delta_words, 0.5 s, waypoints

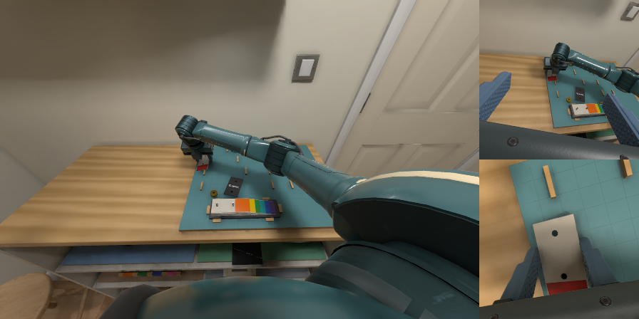R -152 439 527, 4 93 38, 100 -4 -3, 48. L -276 45 117, 25 41 88, 97 -3 -26, 110. Base. Head -31 40. Camera 467, 0 64 77, 100 0 0

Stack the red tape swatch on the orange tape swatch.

R right 10 up 50 near 30 ccw 13 tipleft 1 close 12 L left 1 up 1 away 1 tipaway 0 B500500500 E501500
